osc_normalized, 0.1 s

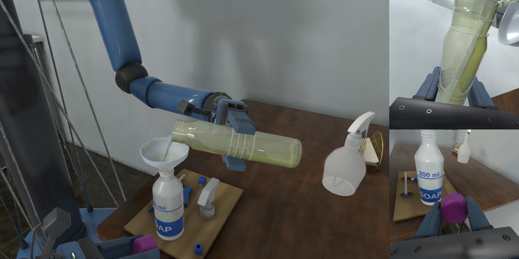R 512 -166 68, 44 85 -28, 88 -35 32, 46. L 617 -38 234, 53 -83 14, -7 -20 -98, 51. Base. Camera 721 -364 444, -44 77 -47, 87 49 0

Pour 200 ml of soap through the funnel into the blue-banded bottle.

[0.000, 0.000, 0.000, 0.000, 0.000, 0.000, 0.20, -0.004, -0.003, 0.007, 0.000, 0.000, 0.000, 0.10, 0.000, 0.000, 0.000]
